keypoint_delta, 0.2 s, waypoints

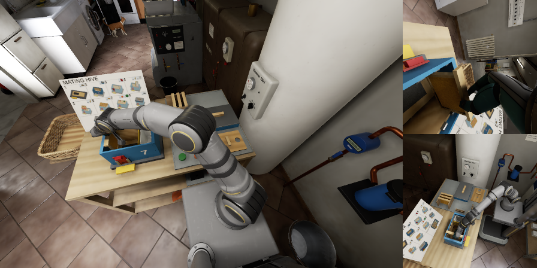R -420 507 367, -14 82 55, -96 1 -26, 6, tips 14 27 104, 13 53 105, 5 38 53. Base. Camera 694, 0 82 58, 100 0 0

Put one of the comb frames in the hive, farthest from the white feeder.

R500532500495500498505499501t501510497i502490497m500500500 B500500500
